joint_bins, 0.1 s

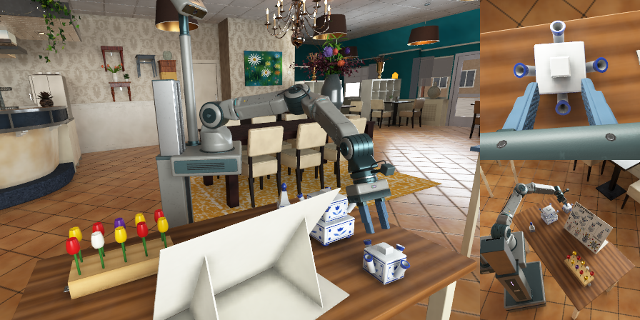R joints 20 78 -57 67 -110 -42 -15, 536 -559 123, 15 -39 -91, -92 -39 2, 46. Torso joints 587. Base. Camera 184 -1215 487, -2 97 -24, 100 1 -4

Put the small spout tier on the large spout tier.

131 131 127 121 127 126 131 106 128 128 128 128
